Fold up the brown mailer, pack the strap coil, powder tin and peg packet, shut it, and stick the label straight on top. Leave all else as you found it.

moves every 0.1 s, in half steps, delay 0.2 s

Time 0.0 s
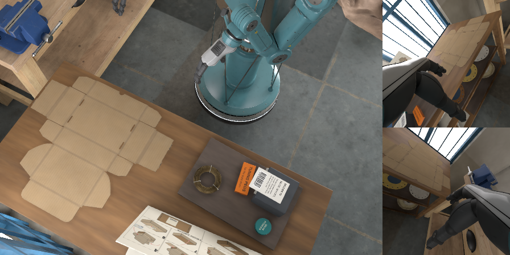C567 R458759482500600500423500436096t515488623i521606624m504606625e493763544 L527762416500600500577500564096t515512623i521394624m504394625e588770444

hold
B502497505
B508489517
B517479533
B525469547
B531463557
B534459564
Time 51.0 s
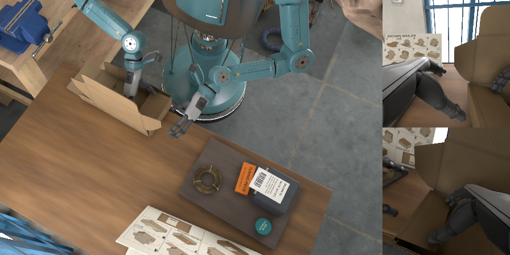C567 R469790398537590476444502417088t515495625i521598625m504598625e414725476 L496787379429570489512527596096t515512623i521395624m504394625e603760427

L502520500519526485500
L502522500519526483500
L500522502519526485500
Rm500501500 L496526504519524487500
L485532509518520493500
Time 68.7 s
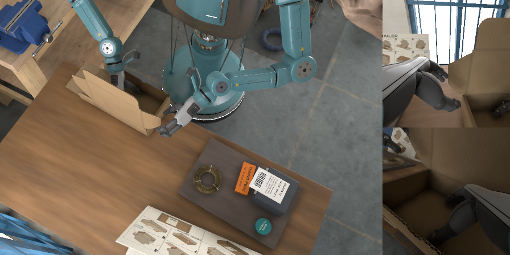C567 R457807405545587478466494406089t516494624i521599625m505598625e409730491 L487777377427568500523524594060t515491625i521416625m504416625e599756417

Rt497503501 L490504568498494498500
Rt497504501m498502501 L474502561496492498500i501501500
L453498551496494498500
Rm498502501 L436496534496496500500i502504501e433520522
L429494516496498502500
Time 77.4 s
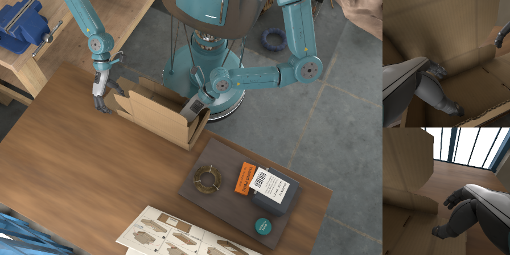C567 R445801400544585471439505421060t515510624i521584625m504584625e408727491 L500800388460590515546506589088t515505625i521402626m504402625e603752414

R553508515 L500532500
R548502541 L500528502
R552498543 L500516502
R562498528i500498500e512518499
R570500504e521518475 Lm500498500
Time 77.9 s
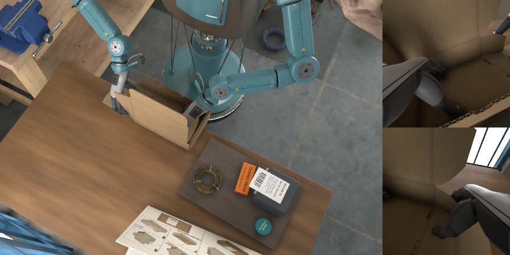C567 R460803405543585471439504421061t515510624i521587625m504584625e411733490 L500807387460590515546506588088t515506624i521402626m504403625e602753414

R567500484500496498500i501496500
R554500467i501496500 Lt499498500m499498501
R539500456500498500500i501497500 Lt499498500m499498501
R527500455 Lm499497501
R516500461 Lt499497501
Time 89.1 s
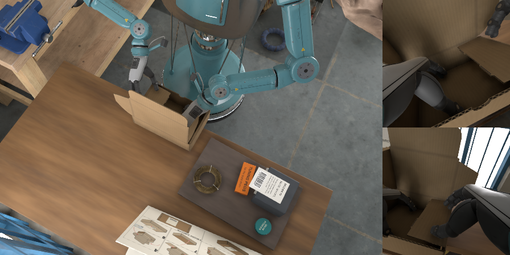C567 R473788405537580453442480421060t519510624i521584625m504584625e414738491 L500807387460590515546506589088t515505624i521402626m504402626e602753415

L506512502
Rt495500500 L508496500
L510476499
Rt495500500 L496448502502498500500t498499500
L477432511506496498500t503501501m501499500
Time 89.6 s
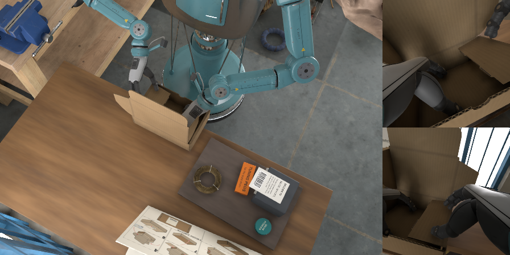C567 R473788405537580453442480421060t517509624i521584625m504584625e414738491 L501806387461591515546505589086t511504624i521402626m504403626e603752414

Rt496500500 L461428518508496498500t504501501e465490476
L451434523508496498500e451496477
L442452531506496498500t502500500e439506488
L438472534504498498500e432514498
L444492529e442516505
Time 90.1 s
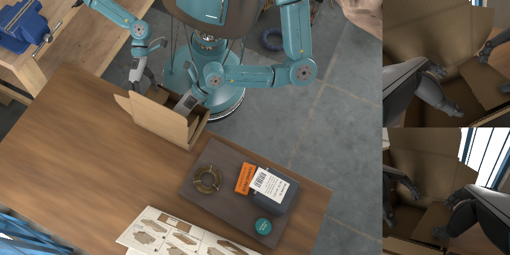C567 R473788405537580453442480421060t515509624i521584625m504584625e414738491 L492789391461590519543500590088t514505625i521402626m504402626e593751409

R496502502 L457508522e455514509
R492490508 L475520513e477512511
R483480513502500500500t498500500 L492526506e493508510
R465486514512498499500t499500500 L498518502
R449496513522494495500t502500500e465446514
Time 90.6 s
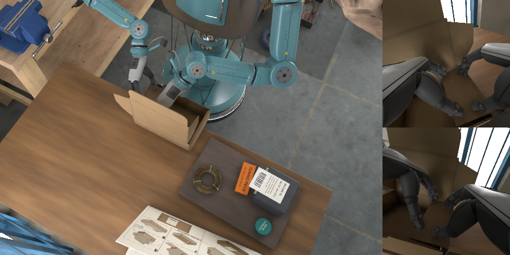C567 R472786406537580454442481421060t513509624i521584625m504584625e412736493 L481789397461590520542498591088t515505625i521402626m504402626e583754411

R441510511527494492500e465442512 Lm499499500
R443520509525494489500t502500500
R464540504513496483500
R486558497499498478500
R502566494493498478500
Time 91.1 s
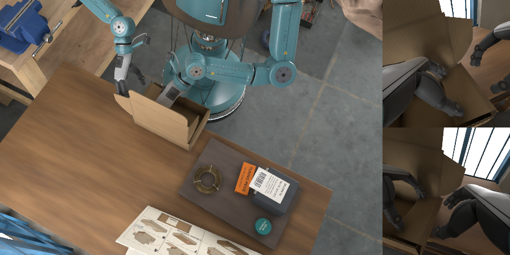C567 R459788410545585471445500416060t514509624i521584625m504584625e405726497 L481790397461590519542499591088t515505625i521402626m504402625e583755411

R512558493491500481500 L500502500
R519538491493500488500
R521518491
hold
R504500498
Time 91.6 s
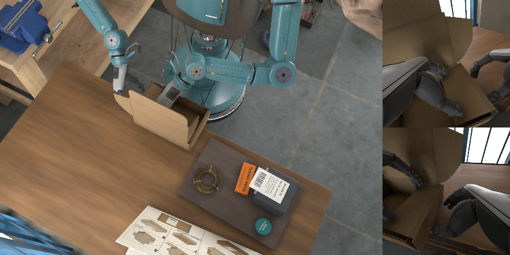C567 R462802408558575468447505415060t515509624i521584625m504584625e410736499 L481790398461590519542499591088t515505625i521402626m504402625e583755411

R500500500 L500502500m500499500
Lm500499499
L500504500
R502500500 L500518500502500502500
R504500500 L498532502504500506500
R506500498 L496542504506500508500
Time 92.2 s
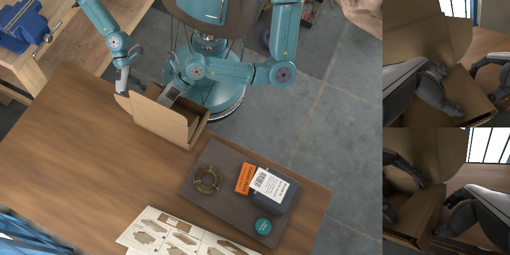C567 R463802407558575468447505415060t515509624i521584625m504584625e411736498 L481791398461590520542499591088t515505625i521402626m504401624e584755412

R506502496 L494548504506500508500m499500501
R506502494 L490546505506500506500
R506500496e502500492 L483538509504500506500m500501501
R506498496t501500500e500500494 L479526511504500506500
R508500496498500498500t502500500e502502494 L479516513
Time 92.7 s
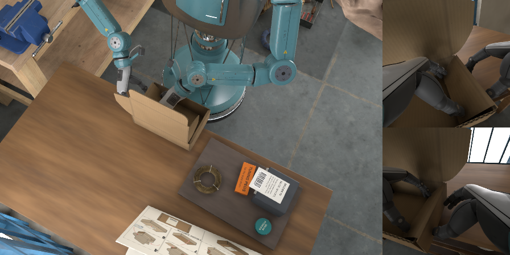C567 R464802407558575468447505415060t514509624i521584625m504584625e411737497 L479801399455586523543498590089t515505624i521402626m504401625e584758416

L481506511500498502500t500499500
R508500496 L479502513i501500500
Rt503500500 L477502515t503498501
R512500495 L475502517t506498501
Rt505500501 L475500517t508497501
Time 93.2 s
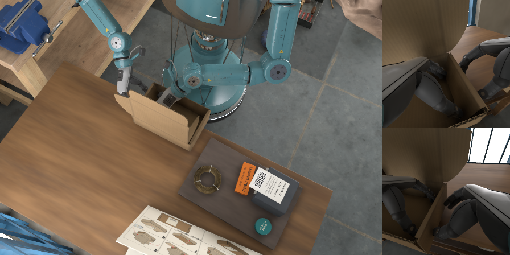C567 R465802407558575467446504416060t513509624i520584625m504584625e411736497 L475804400453585524542497591089t510506624i518402625m504402625e580760418

R518498495t506500501 L475498519t510497501
Rt508500501i503499501 L479498517t512496501i505503501
Rt509500501 Lt513496502i505504501
R518498495t510500501i503498501 Lt514496501i505505501
Rt509500500i503498500 Lt512496501i505506501
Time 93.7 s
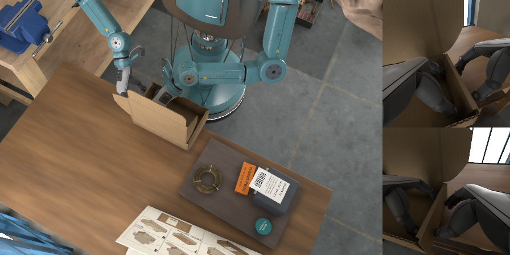C567 R464802406557575467446504416060t511510624i520586625m504584625e411737497 L472804402454586524542498591091t510506623i519398624m504402625e578761419

Rt505502500i501499500m500499500 Lt513496501
Rt503506500i501497500m500498500 Li505507502
Rt503509500i500495500m500497500 Lt513495502
Rt503507500i501495500 Li504508502
Rt504503500i501496500m500500499 L487492509t512495501
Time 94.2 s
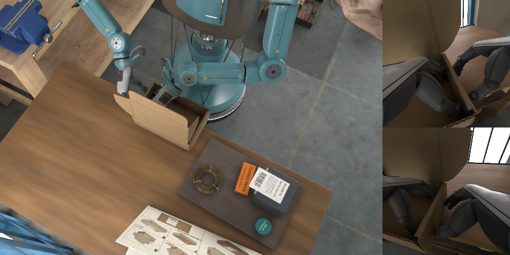C567 R465802406558575467446504416058t511511624i520586625m504583625e411737497 L472804402454586523542498591091t514506624i522399625m504402626e578761419

Rt505500500m500501500 L487490509t511494501i503508502e494496494
Ri502497500m500502500 L487486509
Rt505498500i502498500
Li503506501
Ri502499500 Lt509497500i503504500
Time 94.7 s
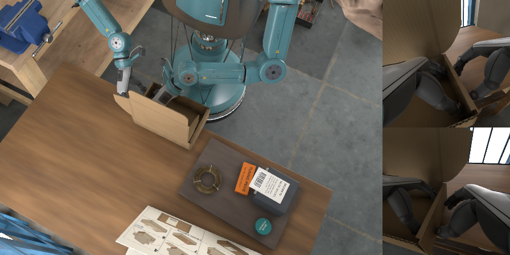C567 R464802406557575467446504416056t510513624i519584625m504583625e411737497 L472803402454586523541498591086t516503625i521404626m504402626e578760418

R516500497500498498500 Li503503500
Rt505498501 Lt509498500i503502500
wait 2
R516502497 L487490509i503501501
L485488509t508498501
L485486509t508499500i503500500
